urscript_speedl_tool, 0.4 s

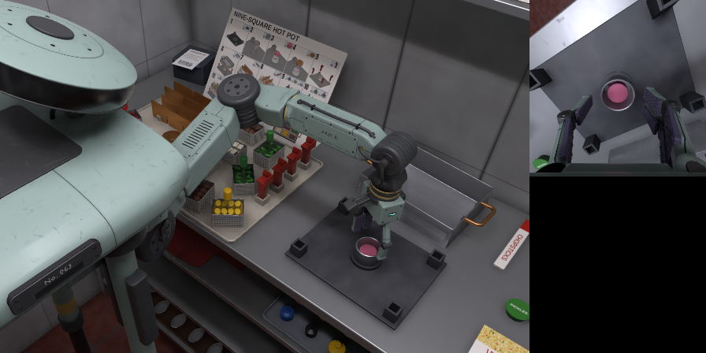R 273 865 773, 0 100 0, -34 0 94, 80. Base. Camera 945, 3 66 75, 100 -4 0

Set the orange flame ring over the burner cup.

speedl(in_tool([0.000, 0.000, -0.012, 0.00, 0.00, 0.00]), a=5)
rq_move(85)
set_base([0.000, 0.000, 0.000])
